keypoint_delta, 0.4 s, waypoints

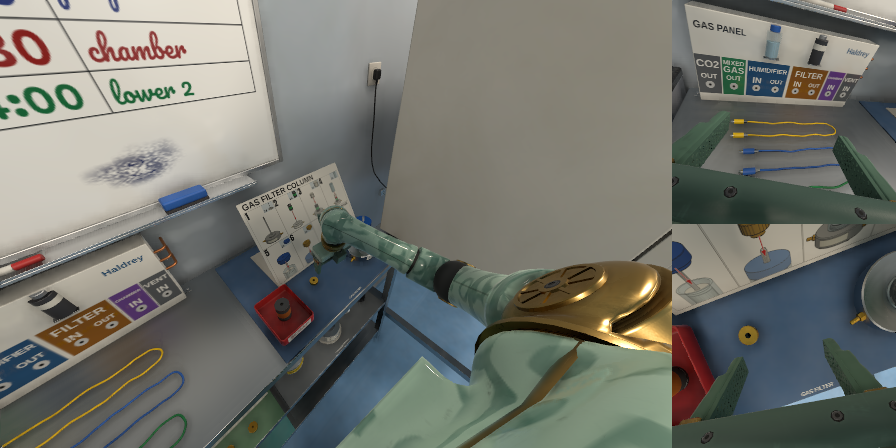R -20 552 468, -10 97 23, 79 -6 61, 81. L -514 446 -83, -48 31 82, 87 0 50, 110. Base. Head -37 40. Camera 657, 0 64 77, 100 0 0

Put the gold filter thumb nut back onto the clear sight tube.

R436529517564501459489514428 L500500500 B500500500
